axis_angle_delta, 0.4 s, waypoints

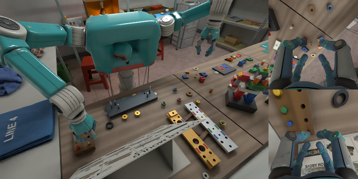R 507 -276 97, -1 1 -100, 75 66 0, 23, tips 0 -18 123, 19 0 123, 0 18 123, -18 0 123. L 307 379 257, -1 0 -100, 0 -100 0, 40, tips 0 26 123, 27 0 123, 0 -27 123, -27 0 123. Base. Camera 803 -151 576, -71 19 -68, 29 96 -3

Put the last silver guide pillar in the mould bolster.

right position: 0.9 -1.5 -1.6; rotation: 0.01 0.09 -1.00 1.1; thumb: 0.0 0.0 0.0; index: 0.0 0.0 0.1; middle: 0.0 0.0 0.0; ring: 0.1 0.0 0.0
left position: 0.0 0.0 0.0; thumb: 0.0 0.1 0.1; index: 0.0 0.0 0.0; middle: 0.0 0.0 0.0; ring: 0.0 0.0 0.0
base: 0.0 0.0 0.0
